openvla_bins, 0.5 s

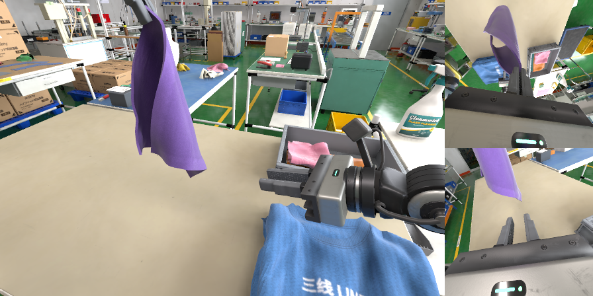R 87 56 366, -77 0 64, 57 -46 68, 22. L -115 -203 307, 38 71 59, 56 -69 46, 3. Base. Head 20 34. Camera 448, 0 -82 -57

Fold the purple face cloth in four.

128 128 128 128 128 128 52 128 128 128 128 128 128 0 128 128 128 128 128
